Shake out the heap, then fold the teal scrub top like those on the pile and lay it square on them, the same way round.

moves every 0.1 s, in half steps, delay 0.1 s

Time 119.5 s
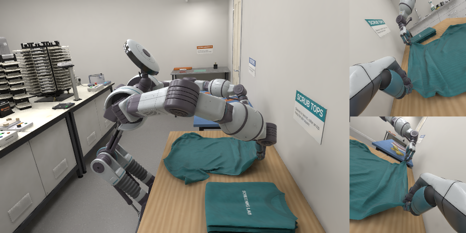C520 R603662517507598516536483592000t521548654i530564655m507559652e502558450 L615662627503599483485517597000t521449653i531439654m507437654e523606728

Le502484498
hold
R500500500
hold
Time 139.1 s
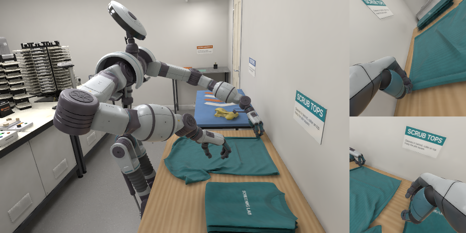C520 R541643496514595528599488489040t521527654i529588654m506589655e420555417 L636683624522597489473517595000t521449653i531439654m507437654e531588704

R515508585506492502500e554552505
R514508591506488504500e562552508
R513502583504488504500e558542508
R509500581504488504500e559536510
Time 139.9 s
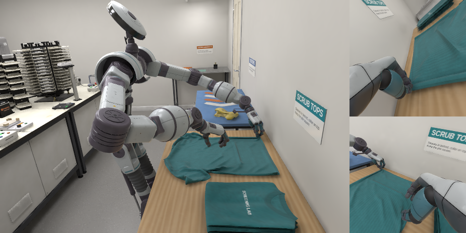C520 R544645528505594534600493503040t521527654i529588654m506589655e443572421 L636682624523597489473517595000t521449653i531439654m507437654e531588704

R499494570496484502500e569508518
R498490566496484502500e567502518
R494494562494486504500e567500518
R494494558492486503500e567496520
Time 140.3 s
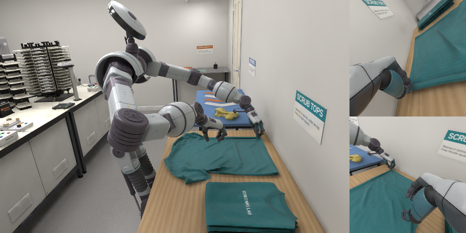C520 R544644543500595531599496514040t521527654i529588654m506589655e457575424 L636682624522597489473517595000t521449653i531439654m507437654e531588704

R495490552492484501500e565488520
R493494548492484501500e561486520
R491496544490486501500e559486520
R492490538490486501500e557480522
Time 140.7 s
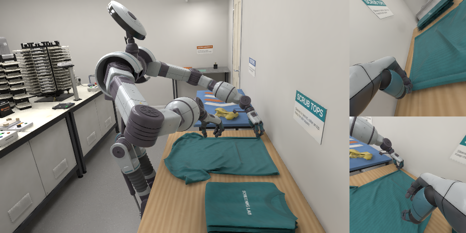C520 R542643553495597526597499525040t521527654i529588654m506589655e470573428 L636683624522597489473517595000t521449653i531439654m507437654e531588704

R490494533490486501500e553476521
R488500529490488501500e551478521
R492494526488488499500e549476521
R491496521488488499500e545474521
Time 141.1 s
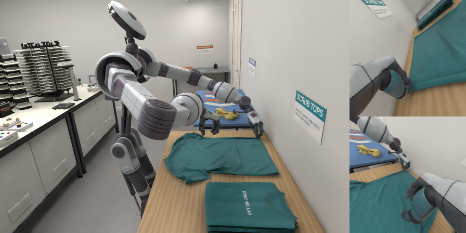C520 R540642560493598518594501533040t521527654i529588654m506589655e481569433 L636683624522597489473517595000t521449653i531439654m507437654e531588704

R491498519488488501500e541476521
R493496516490490501500e537474518
R493496514490492499500e535474518
R491500509490492499500e531476516
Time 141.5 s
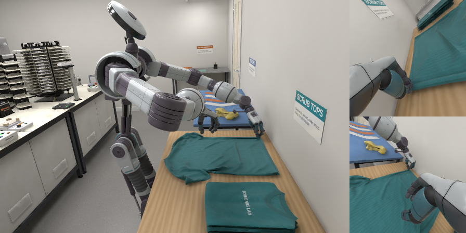C520 R538641564492599509591504541040t521527654i529588654m506589655e489564437 L636682624523597489473517595000t521449653i531439654m507437654e531588704

R495496508490492499500e529476516
R496496506490494499500e525476516
R494500504492494501500
R496498504494496500500e517482511
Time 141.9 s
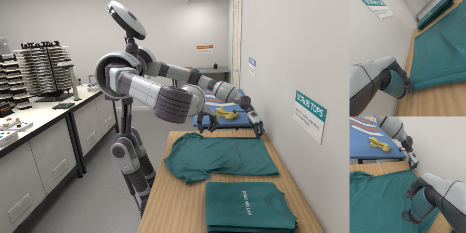C520 R537641565492600502589506545040t521527654i529588654m506589655e495559440 L636683624522597489473517595000t521449653i531439654m507437654e531588704

R498500502494496500500e517482511
R498500502494496500500e515486509
Re510488507
R498500500498498500500
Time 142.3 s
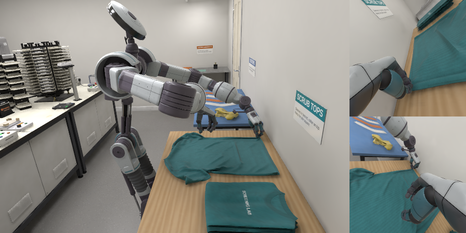C520 R536640565492600497588508547040t521527654i529588654m506589655e498556442 L636683624522597489473517595000t521449653i531439654m507437654e531588704

R498500500498498500500
hold
hold
hold
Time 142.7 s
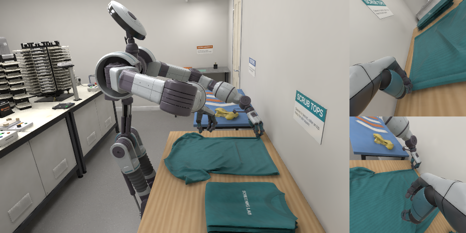C520 R536640565493600496587508548040t521527654i529588654m506589655e499555443 L636683624522597489473517595000t521449653i531439654m507437654e531588704

hold
R491508511500502502500t500502500i500498501m500498500
R478518525498504502500i500498501
R463532542498508502500i500499500m500498500
R452540553498508504500e551546549
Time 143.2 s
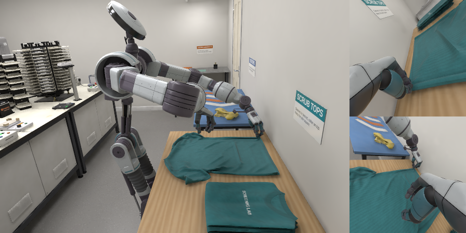C520 R533643568492600495588510547037t521529654i529586655m506587655e501557445 L636683624522597489473517595000t521449653i531439654m507437654e531588704

R448544559498510504500e556550560
R448544559498510504500e554554566
R446544559498510504500e550560569
R446544559498508504500e546564571
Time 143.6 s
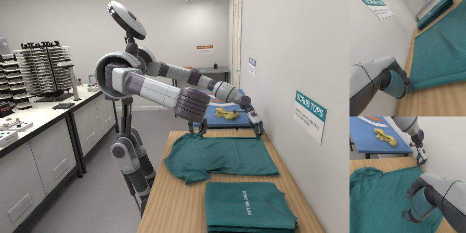C520 R523652580488599495591513540037t521529654i529586655m506587655e512567456 L636682624522597489473517595000t521449653i531439654m507437654e531588704

R446544559498508504500e541566575
R448544559498510504500e537568577
R446544557498508504500e531570578
R444542557498508504500e525570578
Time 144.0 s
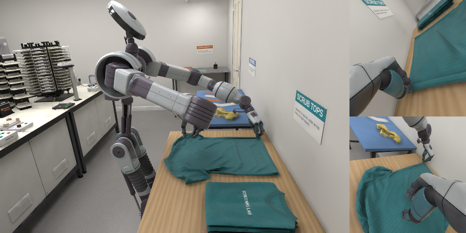C520 R512660591485599494593516534037t521529654i529586655m506587655e520580471 L636683624522597489473517595000t521449653i531439654m507437654e531588704

R438536554e519566577
R433530552e515562575
R429528550e509562575
R431526548e505562574
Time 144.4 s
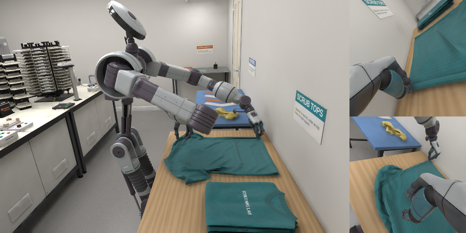C520 R499668602484598494593517531037t521529654i529587655m506587655e524594487 L636683624522597489473517595000t521449653i531439654m507437654e531588704

R443522540e502550564
R460516529e499538546
R479508517e498520524
Re499506508
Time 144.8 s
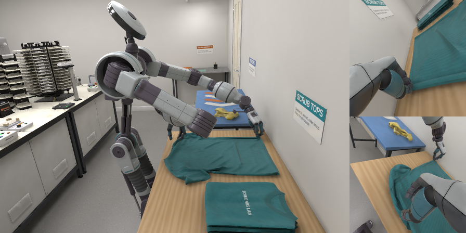C520 R488672609484599494593517531037t521529654i529587655m506587655e524604500 L636683624522597489473517595000t521449653i531439654m507437654e531588704

R498500500
hold
hold
hold
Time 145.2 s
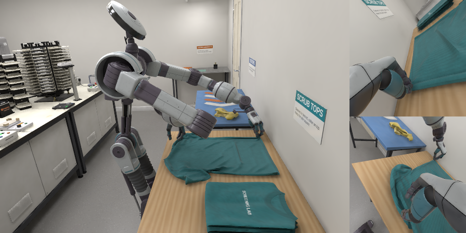C520 R488672609484599494593517531037t521529654i529587655m506587655e524605501 L636683624522597489473517595000t521449653i531439654m507437654e531588704

R496506502500506502500t500503500i500499500m500498500
R490514505500514504500t500504499m500499500
R481524509500524506500t501511498i500494499m500496499
R479528511498528506500t500502500i500497500m500498500e476552527
R481532511498526506500t500505499i500496499m500498499e478546525
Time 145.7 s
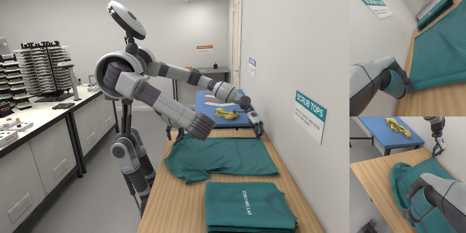C520 R486674610481598496595520523031t521534653i529585654m506585655e521610503 L636683624522597489473517595000t521449653i531439654m507437654e531588704

R487532509498518504500t499496501i500501501m500500501
R492532503
R496532500500502500500
R498526498t500498500
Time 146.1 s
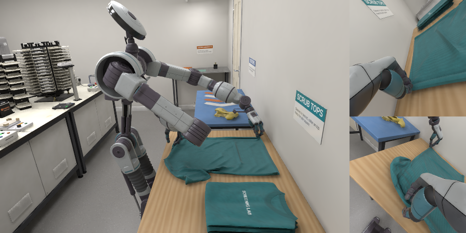C520 R483681612477597497597523509028t521534653i529583655m506584655e517618507 L636683624522597489473517595000t521449653i531439654m507437654e531588704

R500520500
R500510500
Rm500500499
Ri501501500
